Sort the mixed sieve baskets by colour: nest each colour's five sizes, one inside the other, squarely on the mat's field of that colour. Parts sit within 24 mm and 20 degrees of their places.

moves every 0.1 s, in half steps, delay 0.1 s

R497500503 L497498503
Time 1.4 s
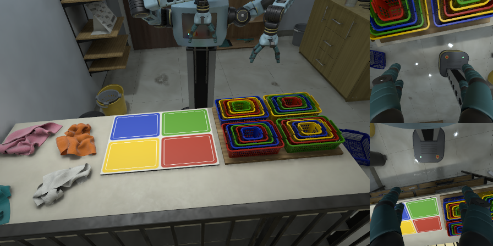C543 R513618533500600500599500489112t519434631i519566631m481566631r481434631e438575536 L593641517500600500401500510112t519566631i519434631m481434631r481566631e630577583

B503502502
B511507506
R500500500 L500500500 B522515511
B533523516
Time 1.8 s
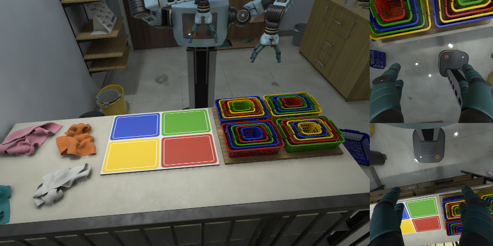C543 R515617531500600500600500491112t519434631i519566631m481566631r481434631e439575533 L594640516500600500400500509112t519566631i519434631m481434631r481566631e631577582

B542529521
B549534525
B552537527
B553537528
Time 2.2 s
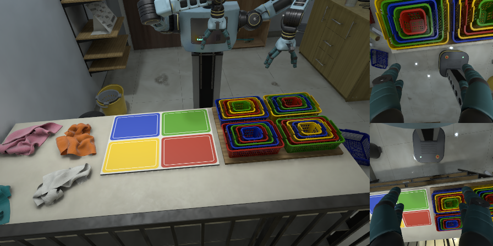C543 R531618511500600500600500497112t519434631i519566631m481566631r481434631e453575512 L611641501500600500400500503112t519566631i519434631m481434631r481566631e642577571

B552536527
B548533525
B542529521
B533523517
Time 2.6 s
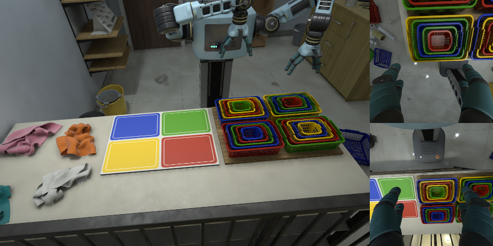C543 R551618490500600500600500505112t519434631i519566631m481566631r481434631e474575484 L632641486500600500400500495112t519566631i519434631m481434631r481566631e658577559

B523516512
B512508507
hold
hold
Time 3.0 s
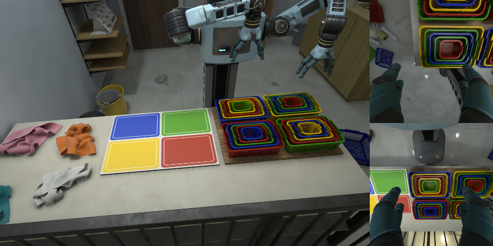C543 R560618482500600500600500508112t519434631i519566631m481566631r481434631e484575472 L641641481500600500400500492112t519566631i519434631m481434631r481566631e665577553

hold
hold
hold
hold
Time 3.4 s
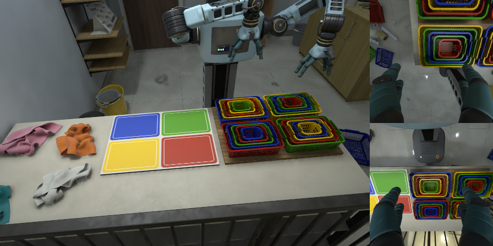C543 R559618483500600500600500508112t519434631i519566631m481566631r481434631e485575472 L640641481500600500400500492112t519566631i519434631m481434631r481566631e665577553

hold
hold
R473506489500500494500t500507500i500493500m500493500r500507500 L505498476498500504500t500493500i500507500m500507500r500493500
R451516474500500489500t500512500i500488500m500488500r500512500 L516500447500500511500t500488500i500512500m500512500r500488500
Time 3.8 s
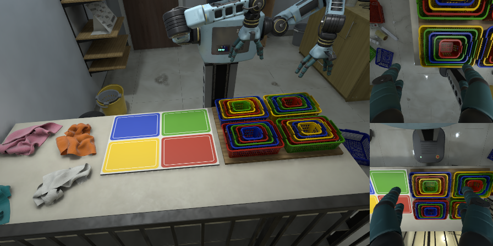C543 R559618483500600500600500508112t519434631i519566631m481566631r481434631e485575471 L640641481500600500400500492112t519566631i519434631m481434631r481566631e665577553

R426538459501500483500t500511500 L530500412499500517500t500488500i500512500m500512500r500488500
R414560452501500477500t500511499i500489499m500489499r500511499 L535502388498500521500t500489500i500511500m500511500r500489500e521532412
R411584452502500476500t500511500i500489500m500489500r500511500 L539512378498500524500t500489500i500511500m500511500r500489500e509518401
R416598458502500473500t500511500i500489500m500489500r500511500 L541524374496500525500t500489500i500511500m500511500r500489500e496502397
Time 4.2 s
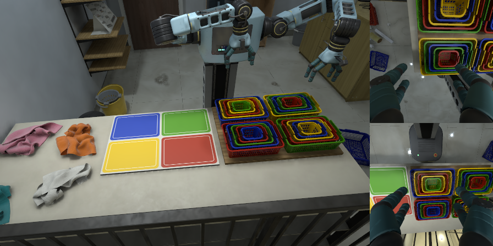C543 R549624477509600501599491508087t519449631i519552631m481552631r481448631e472582471 L645641468491600500401491492087t519551631i519448631m481448631r481552631e669581544

R423610465502500473500t500512500i500488500m500488500r500512500 L539542378495500527500t500489500i500511500m500511500r500489500
R430616467501500475500t500512500i500489500m500489500r500511500 L539558381494498525500t500489500i500511500m500511500r500489500
R436622470501500475500t500512500i500489500m500489500r500511500e396584556 L536572387494498525500t500489500i500511500m500511500r500489500
R440624471501500475500t500512500i500488500m500488500r500512500 L535584391494500525500t500488500i500511500m500511500r500489500
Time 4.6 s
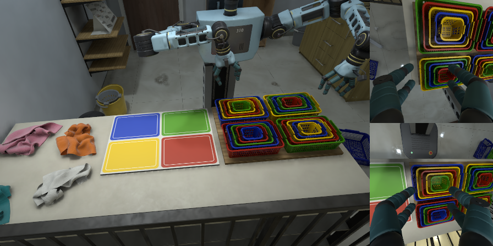C543 R538641470524597502597476508060t519463631i519539631m481539631r481461631e451596475 L651647449477597500403477492061t519537631i519460631m481460631r481540631e668582527

R444626476501500475500t500512500i500488500m500488500r500512500 L533594398494500525500t500488500i500512500m500512500r500488500
R448624477501500475500t500512500i500488500m500488500r500512500 L530598406494500525500t500488500i500512500m500512500r500488500
R457608483502500479500t500512500i500488500m500488500r500512500 L524588423495500521500t500487500i500513500m500513500r500487500
R466586488501500483500t500506500i500487500m500487500r500513500 L516572444494500517500t500492500i500513500m500513500r500487500
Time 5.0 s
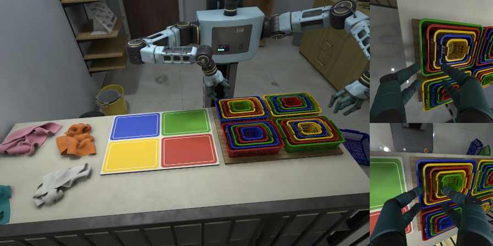C543 R530660466537593503593463507032t519478631i519526631m481526631r481474631e438608485 L656661434463593499407463492034t519523631i519473632m481473632r481527632e663587509

R478552494t500506500i500494500m500494500r500506500 L508546465t500494500i500508500m500508500r500492500
R487528498i500494500m500494500r500506500 Lt500496499i500506499m500506499r500494499
Rt500504499i500496498m500496498r500504498 Lt500496499i500504499m500504499r500496499
R499502501t500507497i500488496m500488496r500512496 Lt500493497i500510496m500510496r500490496
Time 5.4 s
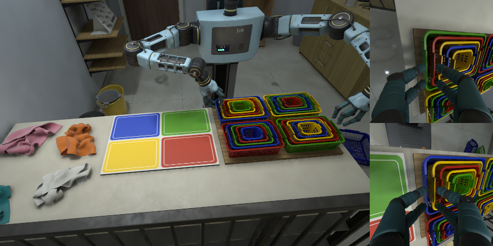C543 R527669464542591503590457507016t519485631i519517631m481517631r481483631e433613491 L658669428458591497410458493015t519515631i519483631m481483631r481517631e660595500

Rt500501500i500498500m500498500r500502500 Lt500498500i500503499m500503499r500497499
Rt500499501 Lt500496499i500507498m500507498r500493498
Lt500503502i500497502m500497502r500503502
Lt500503501
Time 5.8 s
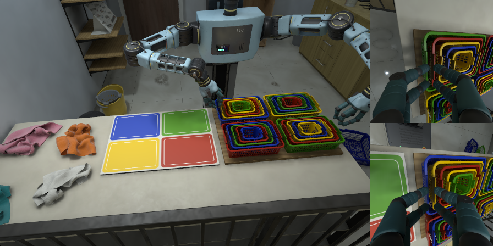C543 R527669464542591503590458507009t519487631i519513631m481513631r481487631e433613491 L657669427458591496410458493005t519510630i519490629m481490629r481510629e660595500

hold
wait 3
L498496504
R498498504
hold
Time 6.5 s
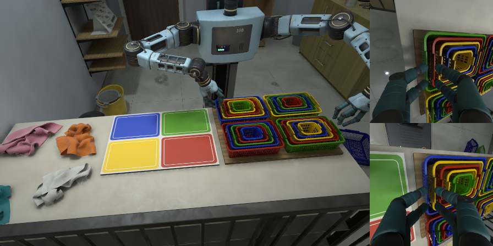C543 R527669464542591503590458507011t519486631i519514631m481514631r481486631e433613491 L658669428458591496410458493012t519514631i519486631m481486631r481514631e660595500

hold
hold
hold
R499526499 L499518501501498501500e491506487
R500548497 L500536503e481504474
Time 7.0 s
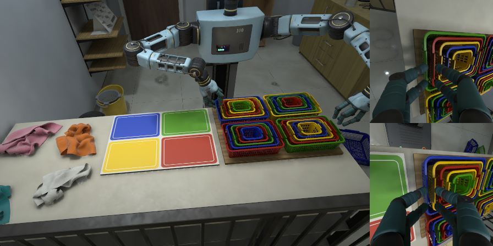C543 R527669465542591503590458507011t519486631i519514631m481514631r481486631e433613491 L658668428458591496410458493012t519514631i519486631m481486631r481514631e660595500

R504550499501502501500 L501542501e474502467
R507536499 L500536500e477500472
R504522502 L496524501e482498481
R500520503500500500500 L491516503
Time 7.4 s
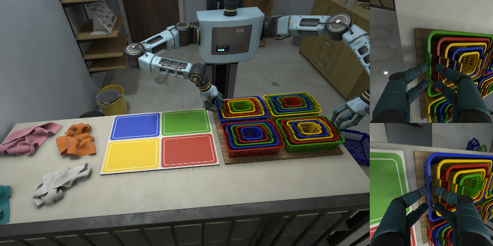C543 R528676464542591503591458506011t519486631i519514631m481514631r481486631e434616490 L658674427457590497410457492012t519514631i519486631m481486631r481514631e657595497

R500522503 L493514504e486498485
R501524501 L497514503e482498481
R504524502 L496520501e475496477
R504522502 L496522501e470496471
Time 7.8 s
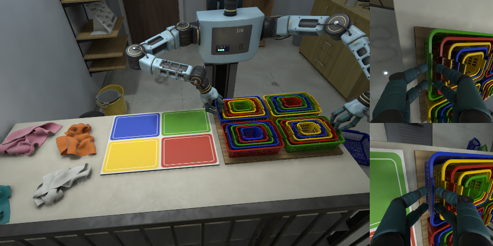C543 R528679464542591503590458507011t519486631i519514631m481514631r481486631e434617489 L657677428457590497410457492012t519514631i519486631m481486631r481514631e655595495

R503516503 L491524503e461492468
L493520504e457492466
Le466494472
hold
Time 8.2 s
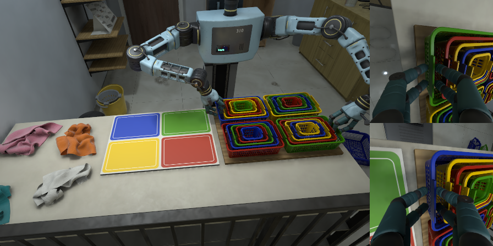C543 R528682464542591503590458507011t519486631i519514631m481514631r481486631e435618489 L656681428457590497410457492012t519514631i519486631m481486631r481514631e650594490

hold
hold
hold
Rt500505500i500495500m500495500r500505500
hold
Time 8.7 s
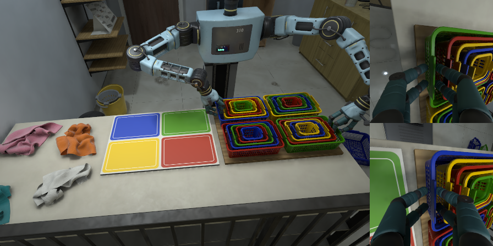C543 R529682464542591503590458507011t519486631i519514631m481514631r481486631e435618489 L656681428457590497410457492012t519514631i519486631m481486631r481514631e648593488

Rt500506500i500495500m500495500r500505500
Rt500506500i500495500m500495500r500505500
Ri500499500m500499500r500505500 Lt500495500i500505500m500505500r500495500
Rt500504498i500493497m500493497r500506497
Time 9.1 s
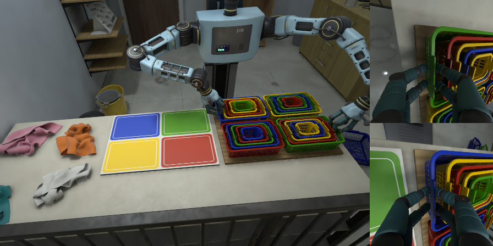C543 R529682464542591503590458507001t519493631i519510631m481510632r481491631e435618489 L656681428457590497410457492012t519514631i519486631m481486631r481514631e648593488

Rt500512493i500479489m500479489r500518490 Lt500495500i500505500m500505500r500495500
Rt500520487i500468479m500468479r500528480 Lt500495500i500505500m500505500r500495500
Rt500521486i500467476m500467476r500530478 Lt500495500i500505500m500505500r500495500
R499494501500500492500r500529479 Lt500496498i500506497m500506497r500494497
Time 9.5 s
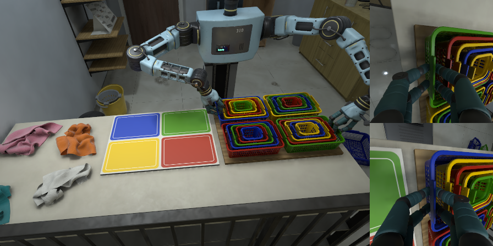C543 R529682464542591503591458507000t519495630i519507631m481508631r481495630e435618489 L656681428457590497410457492001t519509631i519491631m481491631r481509631e648593488

R497488503501500483500i500468477r500528480 Lt500488493i500519489m500519489r500481489
R496480501501500475500t500520488m500468477 Lt500480487i500530479m500530479r500471479
R494474500501500472500 Lt500478486i500532477m500532477r500468477
R496478501501500477500 Lt500479487i500531478m500531478r500469478
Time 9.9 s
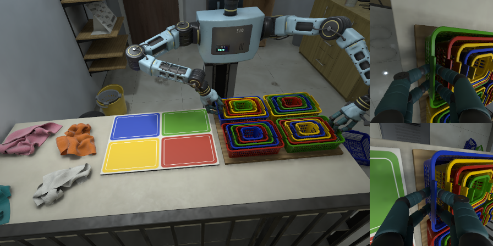C543 R529680464547588504588453507000t519495629i519507631m481507631r481496629e433618491 L656682428457590497410457492000t519507630i519494630m481494630r481506630e648593488

R496482501 Li500530479
Lm500530479
hold
R500498503502500496500
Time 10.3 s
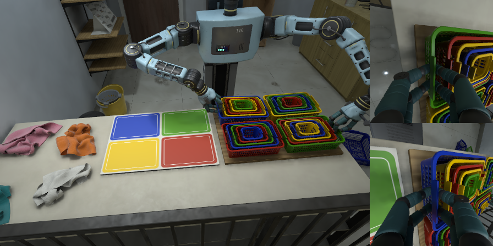C543 R528678464555584504583445507000t519496629i519508631m481508631r481496629e430618495 L656681428458591497410458492000t519506630i519494630m481494630r481506630e648593488

R500498503
hold
hold
Rt500519489i500467476m500467476r500527482 L500496503
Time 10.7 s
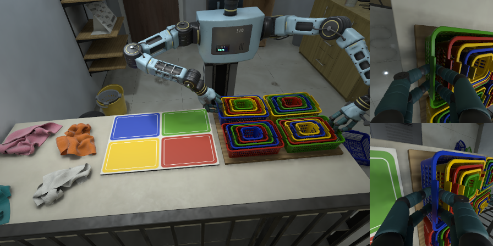C543 R528678464555583504583444506000t519496629i519508631m481508631r481496629e430618495 L656681428458591497410458492000t519506630i519494630m481494630r481506630e648593488

R498494504500500494500 L501496501499500499500
R498472504500500489500
R497450506501500483500 L500496503499500501500
R498450504501500483500
hold
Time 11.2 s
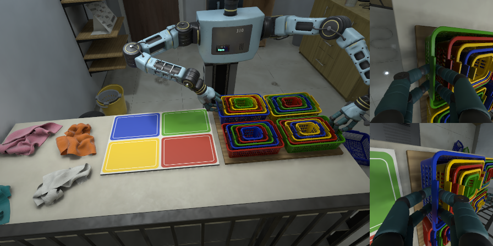C543 R528675464558581505581442506000t519495629i519508631m481508631r481496629e429617497 L656681427458591497409458492000t519506630i519494630m481494630r481506630e648592488

hold
hold
R499496501
hold
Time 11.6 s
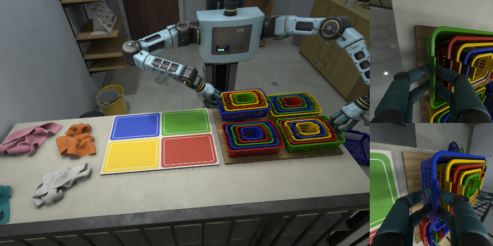C543 R528671464562579505578438506000t519495629i519508631m481508631r481496629e428616499 L656681427458591496410458492000t519506630i519494630m481494630r481506630e648593488

L498494504
R500486503 L500484503
R500474503i500466475m500466475 L500472503
R500454503 L500456503498500507500e512492513
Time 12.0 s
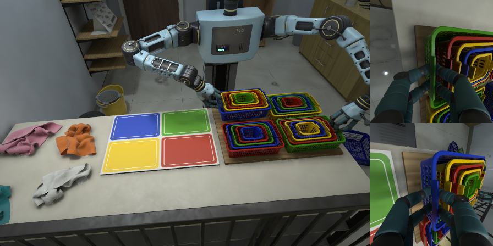C543 R528670464562579505578438506000t519495629i519508631m481508631r481496629e428616499 L656680428458591496410458492000t519506630i519494630m481494630r481506630e648592489

R494438503e496478504 L500440503498502513500e522496521
R482432501 L503424503498502521500e530504529
R462436497 L503412503496500525500e534506528
R432448495t500518490r500526483 L504404504498500530500i500529480m500529480r500468476e529510525
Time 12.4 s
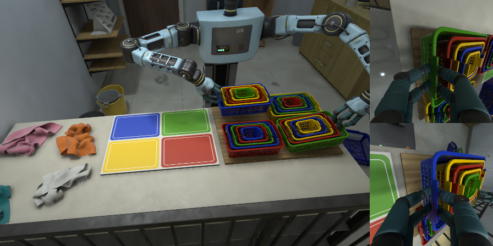C543 R527661464562579505578438506000t519495629i519508631m481508631r481496629e427613500 L656672427452588496412452493000t519507630i519495630m481494630r481507631e651590491

R407462491 L503402509498500530500
R389476489 L499418531498500524500
R379488488 L495440559
R374494489 L493466595
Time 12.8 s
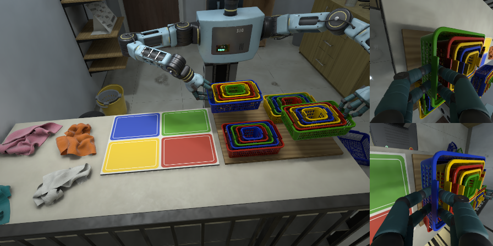C543 R511655462562578505578438506000t519495629i519508631m481508631r481496629e422610513 L657657430441581495420441494000t519507630i519495629m481495630r481507631e656588499

R377498489 L489480620
R393498491 L486492637e541448623
R417500493 L484496644e534456627
R446500495 L483500645501502504500i500528481m500528481e521462622
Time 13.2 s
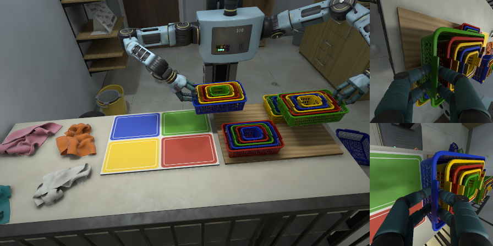C543 R496655460562578505578438506000t519495629i519508631m481508631r481496629e420609521 L656655446440580494420440494000t519507630i519495629m481495630r481507631e662580512

L483500642e512464615
R487500501 L485502624e500468593
Ri500466474m500466474r500526484 L488500599501502504500e495474568
L492500565
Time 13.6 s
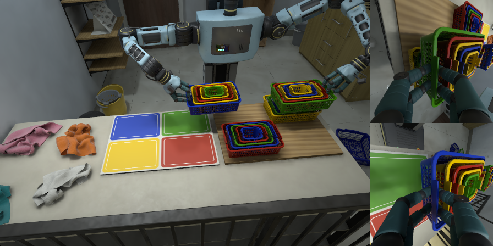C543 R491655460562578505578438506000t519495629i519508631m481508631r481496629e420609524 L653655467440580494421439494000t519507630i519495629m481494630r481507631e664574531

R499498501
hold
Lt500478486i500528482r500467475
L500498503501500504500
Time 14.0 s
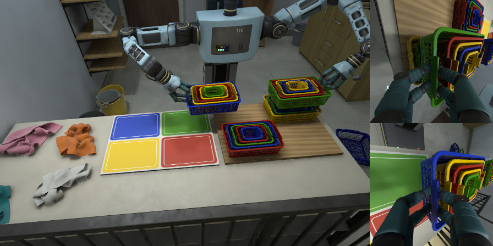C543 R491655460562578505578438506000t519495629i519508631m481508631r481495629e420609524 L653655472439579495421439494000t519507630i519495629m481494630r481507631e663571536

hold
L500498503
hold
hold
hold
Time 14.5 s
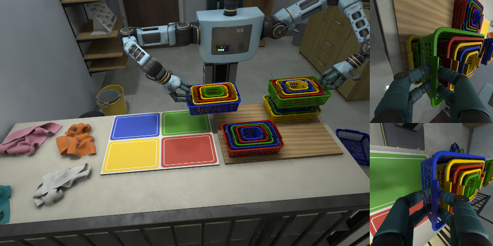C543 R491655460562579505578438506000t519495629i519508631m481508631r481495629e420609524 L653655472438579495422438494000t519507630i519495629m481494630r481507631e663572536

Rt500517491i500465473m500465473r500525484 B500498500
B500491500
B500482500
L493494501499500501500 B499472500
B499462500
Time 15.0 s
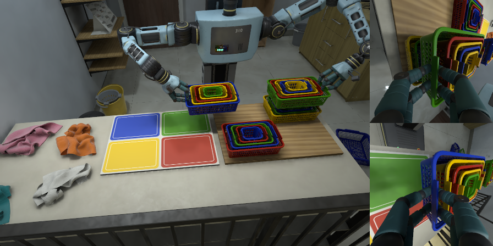C543 R487655459561579505579438506000t519495630i519508631m481508631r481495629e413609524 L649656472438578495422438494000t519507630i519495629m481494630r481507631e657572536

B499454500
B500447500
Li500527483m500528482r500466474 B499441500
B499437500
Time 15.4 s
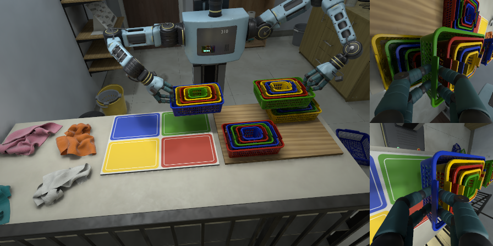C543 R469655458562579505578438506000t519495630i519508631m481508631r481495629e398609523 L631655471438579495422438494000t519507630i519495629m481494630r481507631e642572535

B499434500
B499432499
B499431499
B499432500
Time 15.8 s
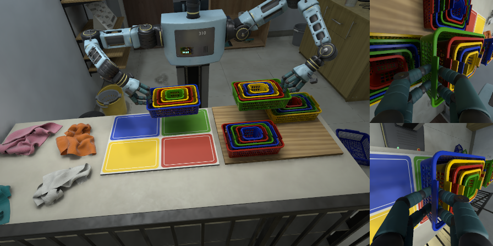C543 R442655457562579505578438506000t519495630i519508631m481508631r481495629e371609521 L604655469438579495422438494000t519507630i519495629m481494630r481507631e614572533

L500498503 B499435500
B499439500
B499445500
B499451500
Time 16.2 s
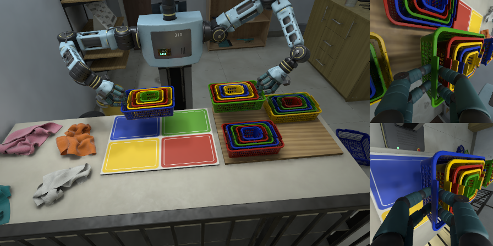C543 R413656455562578505578438506000t519495630i519508631m481508631r481495629e343609520 L575655467439579495421438494000t519507630i519495629m481494630r481507631e587572531

Ri500465472m500465472r500525485 B499459500
B500467500
B500477500
B500487500
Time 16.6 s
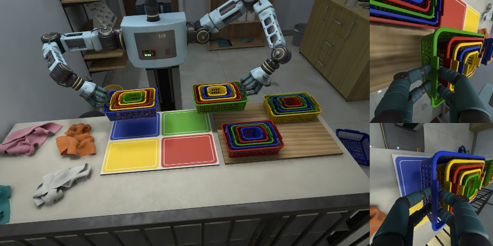C543 R395656454562578505578438506000t519495630i519508631m481508631r481495629e325609518 L557655466439579495421438494000t519507630i519495629m481494630r481507631e569572530

hold
Lt500477486m500527483r500466473
hold
hold
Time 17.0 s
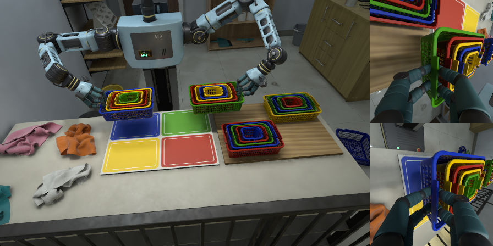C543 R393655454562579505578438506000t519495630i519508631m481508631r481495629e322609518 L555655466438579495422438494000t519507630i519495629m481494630r481507631e565572530

hold
hold
Le512520516
Le527544535
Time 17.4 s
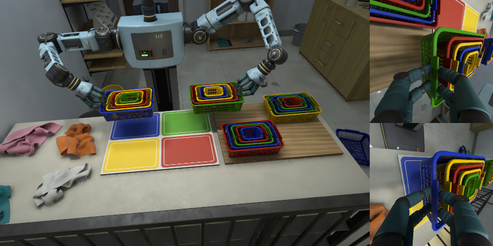C543 R392655454562578505578438506000t519495630i519508631m481508631r481495629e322609518 L555655466438579495422438494000t519507630i519495630m481494630r481507631e565572530

Lt500477485i500526484r500466472e538568549
Rt500516492i500464471m500465471r500524486 Le541582552
Le538590547
L499498501e531588539
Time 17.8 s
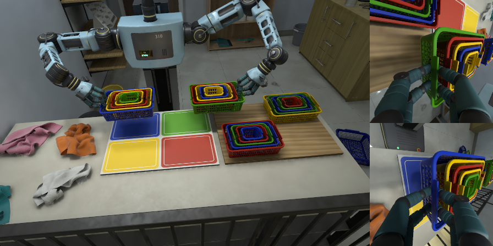C543 R393655454562578505578438506000t519495630i519508631m481508631r481495630e322609518 L555655466438579495422438494000t519507630i519495630m481494630r481507631e570579536

Le526586531
Le521582522
Le515572516
Le511562512
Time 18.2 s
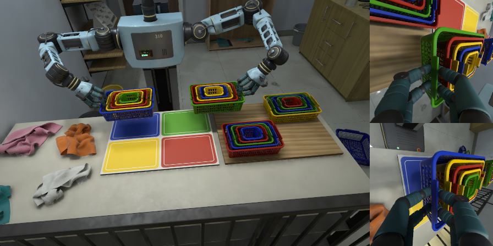C543 R393655454562578505578438506000t519495630i519507631m481508631r481495630e322609518 L555655466438578495422438494000t519507630i519494630m481494630r481507631e574592542

Le508556509
Le507550504
Le504540504
Le504536502
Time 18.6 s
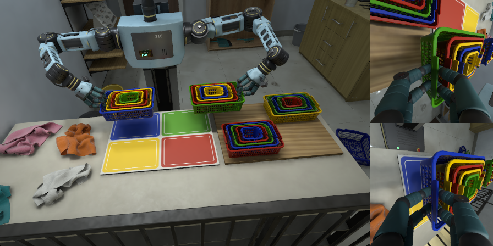C543 R393655454562578505578438506000t519495630i519507631m481508631r481495630e322609518 L555655466438579495422438494000t519507630i519494630m481494630r481507631e575601544

Le504534502
hold
hold
hold
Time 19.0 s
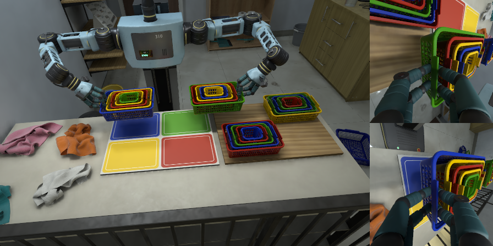C543 R393655454562578505578438506000t519495630i519507631m481508631r481495630e322609518 L555655466438579495422438494000t519507630i519494630m481494630r481507631e576606545

hold
hold
Li500526485m500526484r500465471
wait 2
R500512503
